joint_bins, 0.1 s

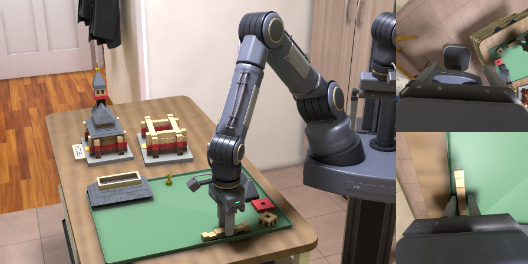R joints 19 34 -11 100 -19 39 37, 431 -404 27, 0 0 -100, -78 -63 0, 28. L joints -49 30 -1 80 -13 85 50, 373 -58 319, 0 0 -100, 0 -100 0, 110. Torso joints 579. Base. Camera 1584 -170 838, -88 -23 -42, -25 97 -1

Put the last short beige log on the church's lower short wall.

129 128 129 129 129 127 127 19 128 128 128 128 128 128 128 255 128 128 128 128
